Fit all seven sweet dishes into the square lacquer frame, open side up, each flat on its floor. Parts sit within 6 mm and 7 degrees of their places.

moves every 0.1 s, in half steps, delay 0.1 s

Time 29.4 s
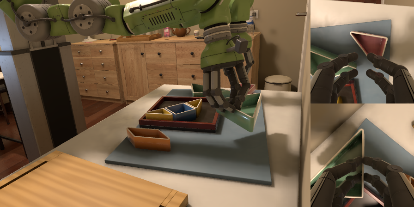C519 R537551383509596472405500470000t518495645i518508645m482507645r482494645e458495425 L570556469500600500592500462016t519516647i518484647m482484647r482516647e501499503

R479494551499568498500 L528500524500394500500
R474498558499578498500 L525500523502400499500
R472498564501586497500 L524500524502406499500
R471498569501592497500 L521500518499416498500e519488506
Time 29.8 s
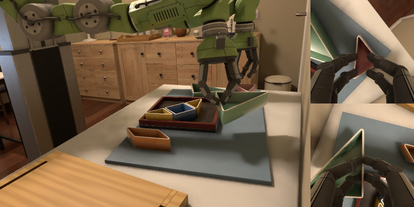C519 R533550392496595470401501516000t518495645i518508645m482507645r482494645e460495430 L577557474499600500594501534016t519516647i518484647m482484647r482516647e506500504

R470498572499598498500 L517498516499428498500
R466498574500602500500 L511498512500446500500
R465498577500606500500 L506498508500464500500
R464496575500608500500 L502498504499482498500
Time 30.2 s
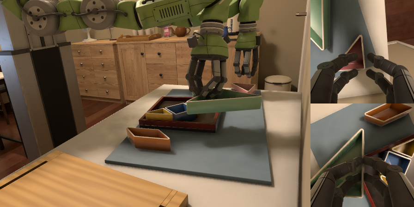C519 R527551407480596478433503575000t518495645i518508645m482507645r482494645e463493435 L581557477500600500565500576016t519516647i518484647m482484647r482516647e509498506

R463496576499606498500e496500509 Le502504499
R462498574498606501500e486500507 Le502504499
R463498571498602501500e479502507 L496496500502500499500e504502498
R463500568498596501500
